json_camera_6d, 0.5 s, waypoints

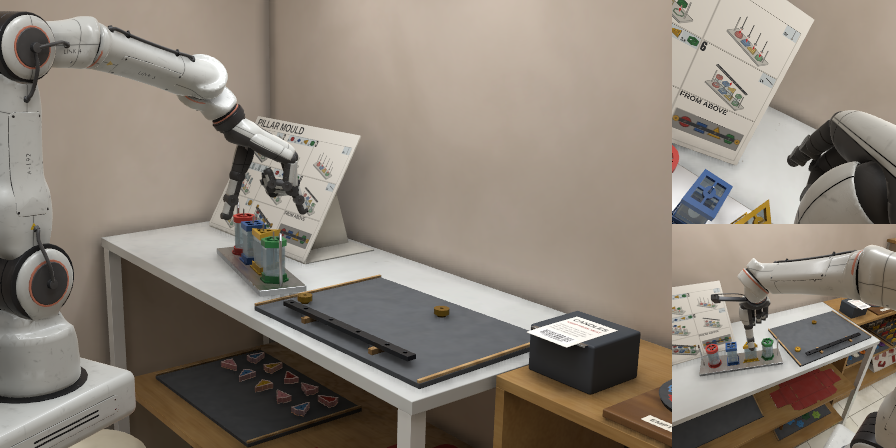R -139 -31 1840, -2 97 26, 93 -8 36, 96, tips 22 -15 176, 22 144 178, 9 62 110, -14 57 94, -30 55 84. Base. Camera 1350, 0 -97 -24
{"arm": {"position": [-0.139, -0.031, 1.840], "rotation": [-0.364, -0.245, 0.899, 0.931, -0.077, 0.356], "gripper": 0.096, "thumb": [0.022, -0.015, 0.176], "index": [0.022, 0.144, 0.178], "middle": [0.009, 0.062, 0.110], "ring": [-0.014, 0.057, 0.094], "little": [-0.030, 0.055, 0.084]}, "base": [0.000, 0.000, 0.000]}

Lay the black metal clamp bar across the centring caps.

{"arm": {"position": [-0.130, -0.046, 1.815], "rotation": [-0.380, -0.242, 0.892, 0.925, -0.081, 0.372], "gripper": 0.080, "thumb": [0.022, -0.002, 0.177], "index": [0.022, 0.131, 0.178], "middle": [0.009, 0.061, 0.106], "ring": [-0.014, 0.057, 0.094], "little": [-0.030, 0.055, 0.084]}, "base": [0.000, 0.000, 0.000]}
